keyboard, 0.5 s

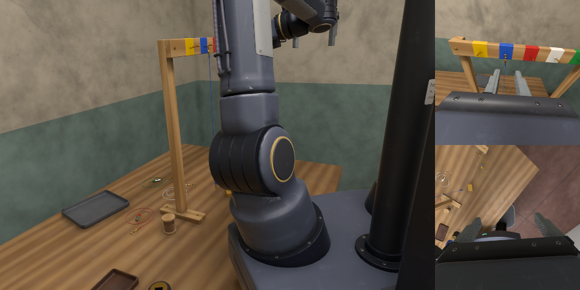R 292 27 938, 0 100 0, 97 0 24, 110. L 54 14 853, -85 26 46, 48 0 88, 30. Base. Camera 1298, -2 34 94, 100 5 0

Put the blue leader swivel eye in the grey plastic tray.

L> a49 f18 w21 q1 x7
